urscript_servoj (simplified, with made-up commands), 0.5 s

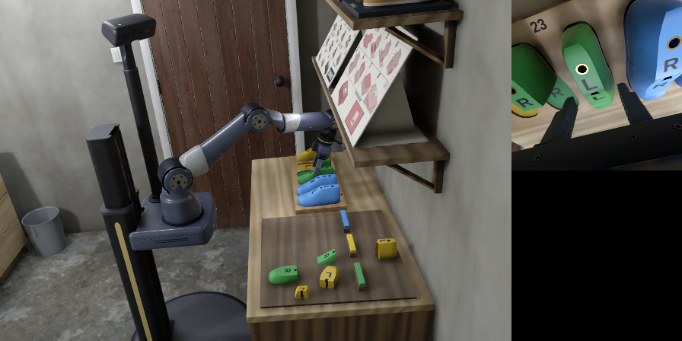R joints -21 70 29 7 99 23, 601 239 89, -34 1 -94, -3 -100 0, 56. Torso joints 498. Base. Camera 438 -1531 1005, -5 89 -45, 99 0 -10
servoj([-0.3673, 1.2255, 0.5091, 0.1302, 1.7267, 0.3951])
rq_move(124)
set_torso([0.498])
set_base([0.000, 0.000, 0.0000])

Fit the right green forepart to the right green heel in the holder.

servoj([-0.2896, 1.0384, 0.7903, 0.0953, 1.6049, 0.3067])
rq_move(88)
set_base([0.000, 0.000, -0.0001])
